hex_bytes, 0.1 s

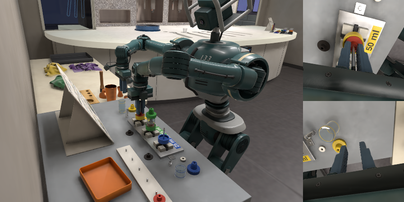R -145 438 1130, 0 100 0, -49 0 87, 26. L -41 472 940, 0 100 0, 88 0 48, 13. Base. Camera 548, 1 41 91, 100 -3 0

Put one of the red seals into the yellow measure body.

800800800800800800C3A806800806800800800EBB800800800
